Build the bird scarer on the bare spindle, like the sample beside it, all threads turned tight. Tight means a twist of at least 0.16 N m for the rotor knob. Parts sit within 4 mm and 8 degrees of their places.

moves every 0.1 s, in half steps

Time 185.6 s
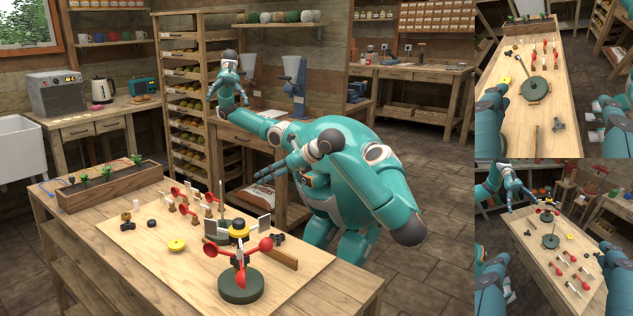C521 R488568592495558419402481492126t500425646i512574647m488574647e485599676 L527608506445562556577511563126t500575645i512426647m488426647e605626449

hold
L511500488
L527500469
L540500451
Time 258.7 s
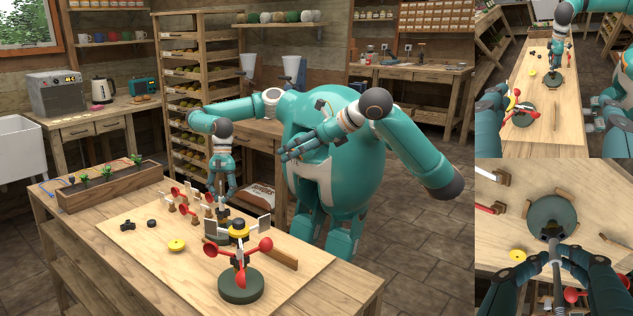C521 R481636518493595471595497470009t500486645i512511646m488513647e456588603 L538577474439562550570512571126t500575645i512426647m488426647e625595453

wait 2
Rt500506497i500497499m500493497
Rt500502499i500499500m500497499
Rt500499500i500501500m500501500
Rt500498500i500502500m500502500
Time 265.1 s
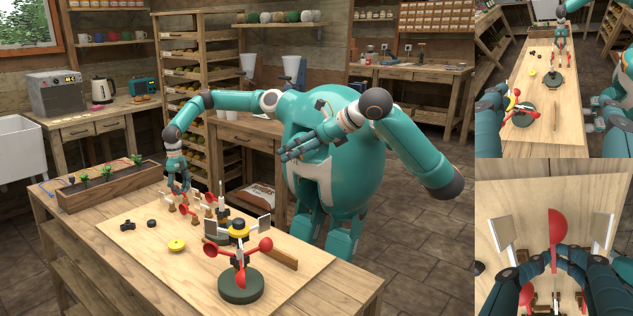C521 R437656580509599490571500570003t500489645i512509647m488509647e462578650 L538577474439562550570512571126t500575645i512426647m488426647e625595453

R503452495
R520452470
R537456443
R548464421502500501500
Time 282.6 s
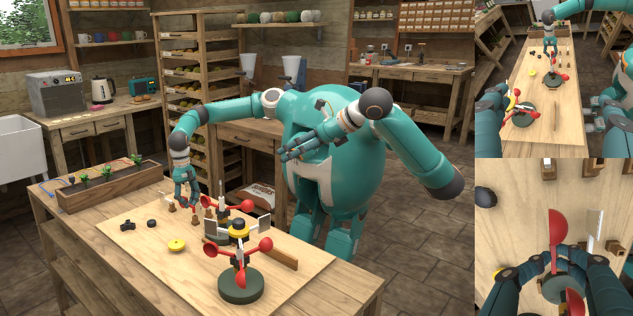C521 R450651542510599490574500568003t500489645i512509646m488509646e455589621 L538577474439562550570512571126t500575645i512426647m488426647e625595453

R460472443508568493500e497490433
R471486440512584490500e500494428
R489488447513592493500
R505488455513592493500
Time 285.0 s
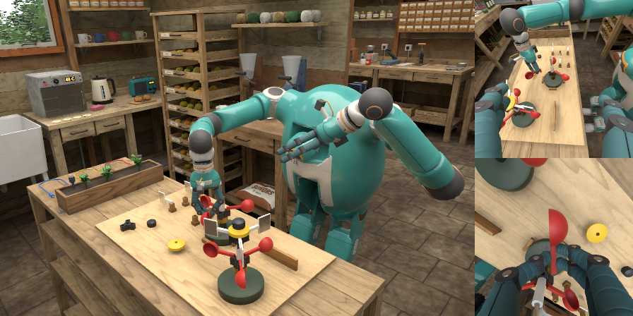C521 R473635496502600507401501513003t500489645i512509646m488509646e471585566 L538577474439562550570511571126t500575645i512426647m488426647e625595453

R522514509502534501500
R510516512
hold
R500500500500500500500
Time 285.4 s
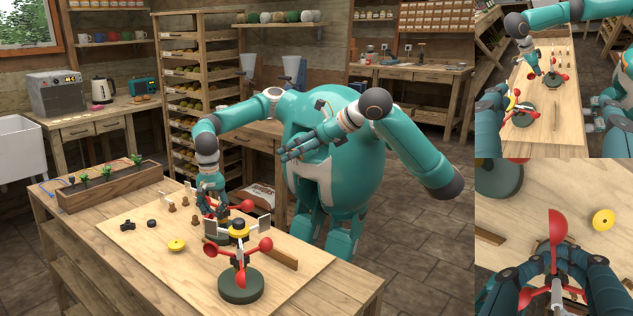C521 R475637498502600507404500528003t500489645i512509646m488509646e470587567 L538577474439562550570512571126t500575645i512426647m488426647e625595453

hold
R501500503
R504502518502498501500
R507504533503498504500
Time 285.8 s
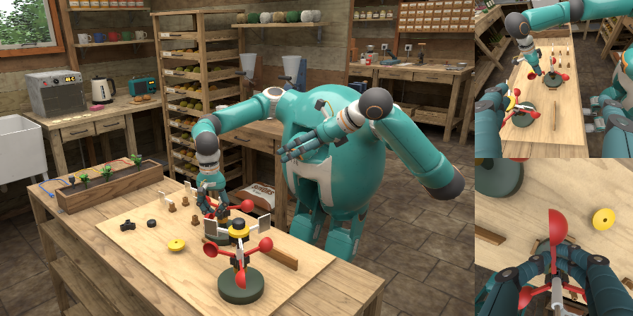C521 R476637499502600508404500528003t500489645i512509646m488509646e470587568 L538577474439562550570512571126t500575645i512426647m488426647e625595453

R509506539503496506500
R508508536504496505500
R506514523
R503518508
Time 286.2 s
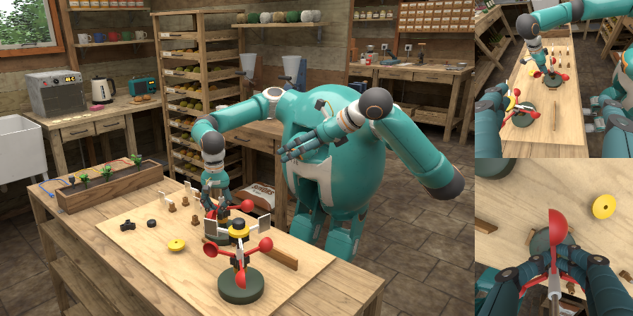C521 R478639506499599510403496526003t500489645i512509646m488509646e467589573 L538577474439562550570512571126t500575645i512426647m488426647e625595453

R501522503
R501522503
R499514502
hold
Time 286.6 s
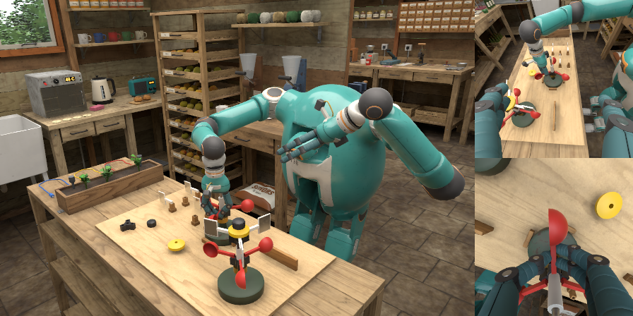C521 R478643506499599510403496526003t500489645i512509646m488509646e467591574 L538577474439562550570511571126t500575645i512426647m488426647e625595453

hold
hold
Rt500507497i500494498m500494498
Rt500499500i500499500m500499500
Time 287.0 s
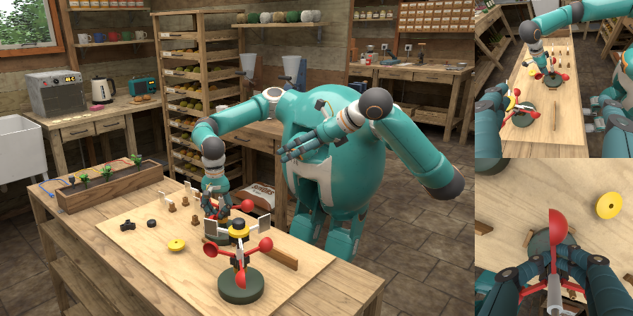C521 R478643506499599510403496526003t500489645i512510647m488509646e467591574 L538577474439562550570512571126t500575645i512426647m488426647e625595453

Rt500498500i500502500m500502500
Rt500498500i500503500m500503500
R502500501t500497500i500504500m500504500
Rt500492500i500508500m500509500
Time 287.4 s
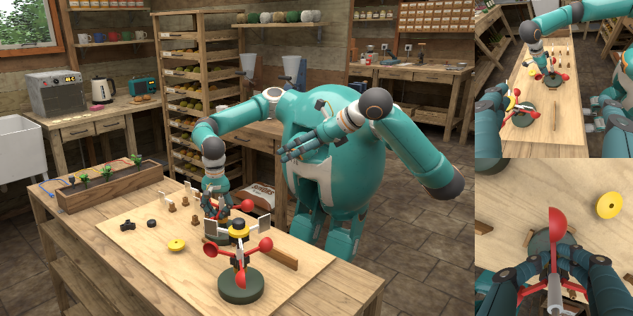C521 R478643507499599510403496525010t500485645i512513647m488512647e467591574 L538577474439562550570512571126t500575645i512426647m488426647e625595453

Rt500484500i500516500m500516500
Rt500478500i500522500m500523500
Rt500481500i500520500m500520500
Rm500514500
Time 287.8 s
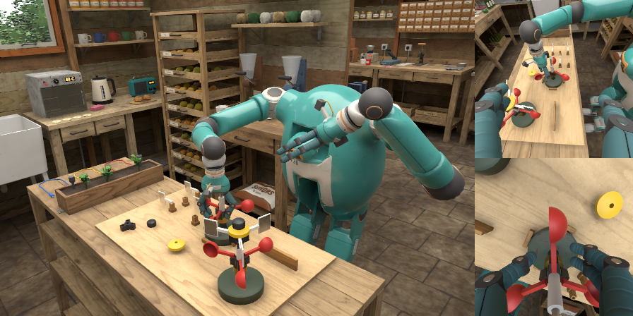C521 R478643507499599510403496526053t500464646i512534647m488534647e467591574 L538577474439562550570512571126t500575645i512426647m488426647e625595453

hold
hold
hold
hold
R498488499
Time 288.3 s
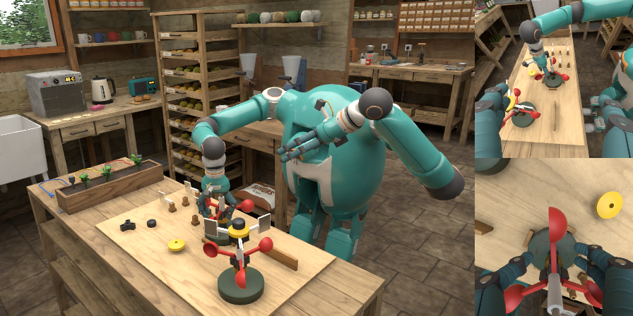C521 R478643507499599510403496526060t500461646i512537647m488538647e467591574 L538577474439562550570512571126t500575645i512426647m488426647e625595453

R499468497
R482456495499488502500
R453460496497470505500
R422478493495452509500
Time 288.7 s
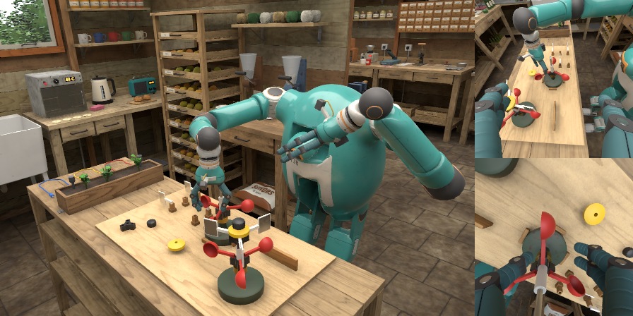C521 R471635505495600508401494511060t500461646i512537647m488538647e466587574 L539577474439562550570512571126t500575645i512426647m488426647e625595453

R400500493496438512500
R391516497500432513500
R387520504501428516500e487486520
R387520513502424517500e483488527
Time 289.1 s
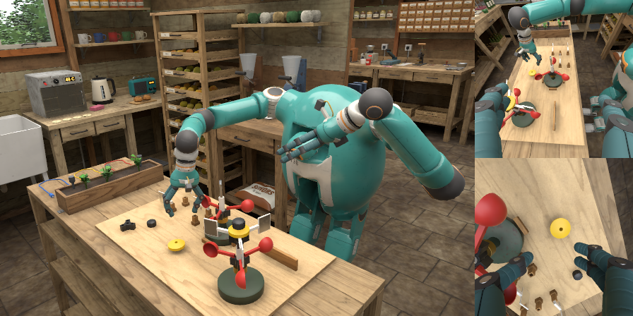C521 R447638505484599503409486462060t500461646i512537647m488538647e464584577 L538577474439562550570512571126t500575645i512426647m488426647e625595453

R391518522506424519500
R393522532508424520500
R394520539509424521500
R396520547513424523500
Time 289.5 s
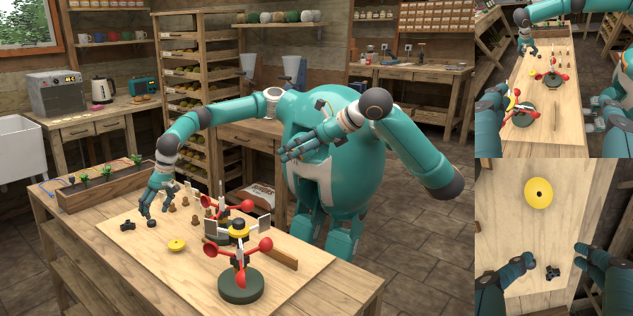C521 R424642512471596496446480418060t500461646i512537647m488538647e460583585 L538577474439562550570512571126t500575645i512426647m488426647e625595453

R401522554517426523500
R407520562517430523500
R412520569519432524500e481496567
R417524572521434525500e485496567
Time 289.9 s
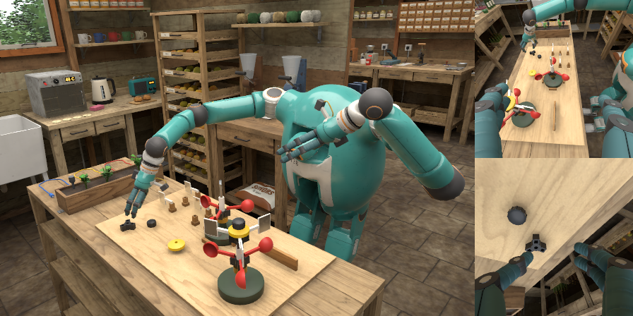C521 R404647526459591491497489401060t500461646i512537647m488538647e456584598 L538577474439562550570511571126t500575645i512426647m488426647e625595453

R426534572522440523500e490504562
R443538556516456517500e495512545
R470548532509476509500e500520522
R488536510503490504500e502516505
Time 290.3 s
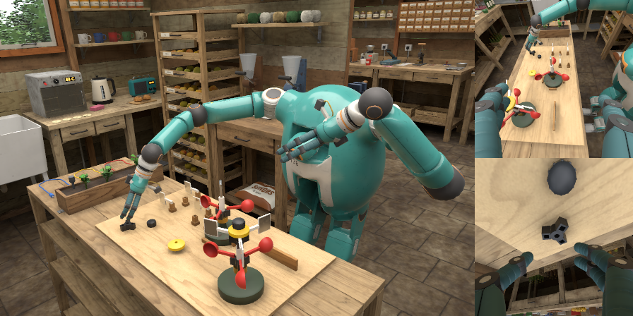C521 R394655536453588488525499403060t500461646i512537647m488538647e455586607 L538577474439562550570512571126t500575645i512426647m488426647e625595453

hold
hold
hold
hold
R501512498
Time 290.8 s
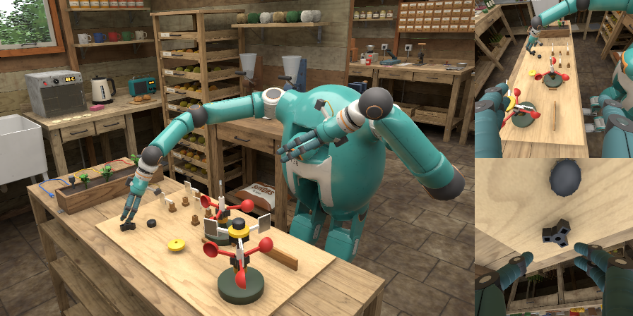C521 R394656536453588487525500403060t500461646i512537647m488538647e455587607 L538577474439562550570512571126t500575645i512426647m488426647e625595453

R503524499
R503532499
R502534496500502500500
R502532496
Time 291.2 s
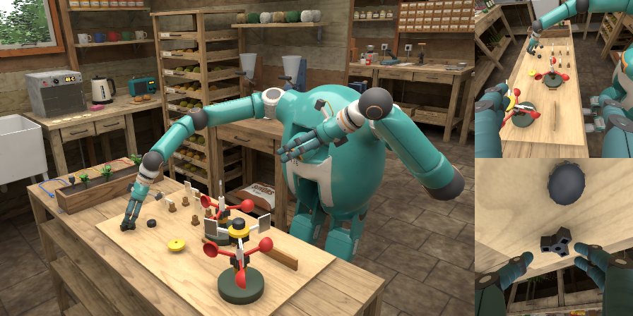C521 R394662536453588488525500403060t500461646i512537647m488538647e455590606 L538577474439562550570512571126t500575645i512426647m488426647e625595453

R504526497
R501514498
R500504500
hold
hold
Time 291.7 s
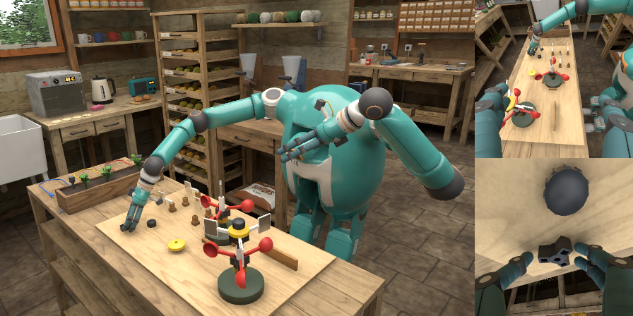C521 R394666535453588488524500403060t500461646i512537647m488538647e456592605 L538577474439562550570512571126t500575645i512426647m488426647e625595453

Rt500504500i500496500m500496500
Rt500512500i500488500m500488500
Rt500512500i500488500m500488500
Rt500512500i500488500m500488500
Rt500502499i500498499m500498499
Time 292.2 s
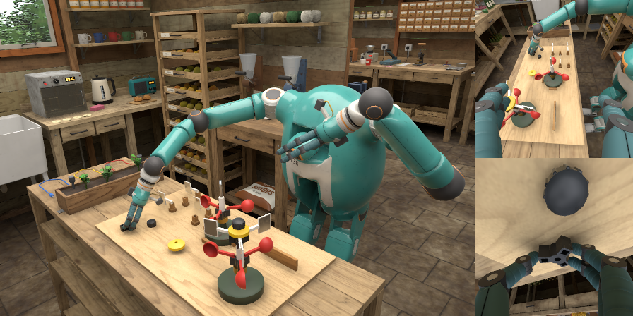C521 R394666535453588488524500403040t500471646i512528647m488528647e456592605 L538577474439562550570512571126t500575645i512426647m488426647e625595453

Rt500507498i500495499m500496499
Rt500513496i500491497m500492497
Rt500516495i500489497m500489497
hold
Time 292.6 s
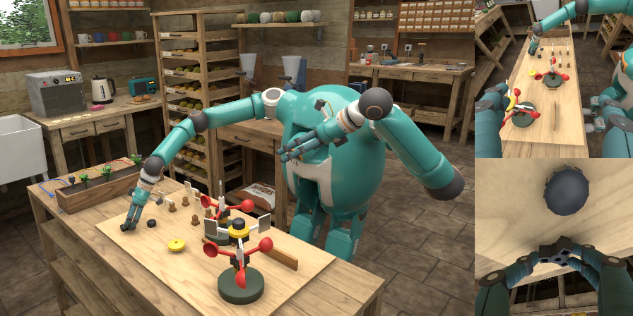C521 R394666535453588488524500403038t500472645i512527646m488528646e456592605 L538577474439562550570512571126t500575645i512426647m488426647e625595453

Rt500515495i500487497m500488497
Rt500515496
hold
hold
R500480500
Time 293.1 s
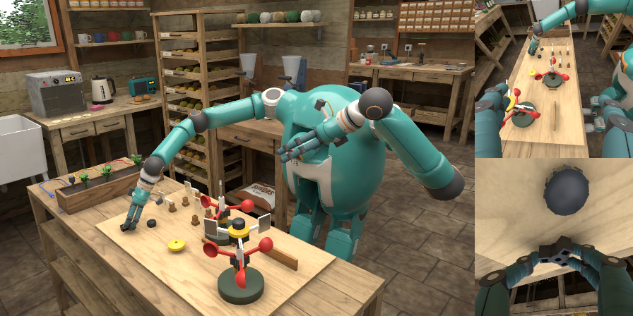C521 R395666535453588488524500403038t500473645i512527646m488527646e456592605 L538577474439562550570512571126t500575645i512426647m488426647e625595453

R503458499
R515436497502498501500
R535428494500494500500
R560430489500488500500
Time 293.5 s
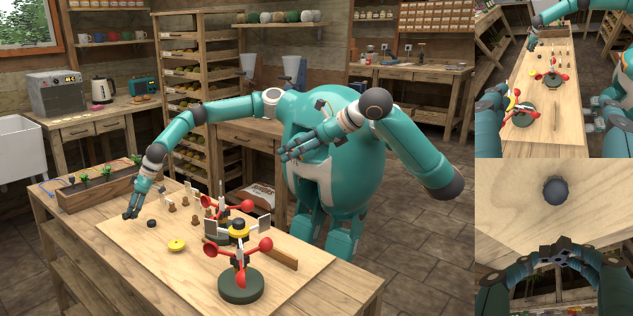C521 R399652534453587486527500404038t500473645i512527646m488527646e455586609 L538577474439562550570512571126t500575645i512426647m488426647e625595453

R582442486501486498500e497460528
R592446483501484498500e497462523
R592446483501484498500e498466517
R594450484502484496500
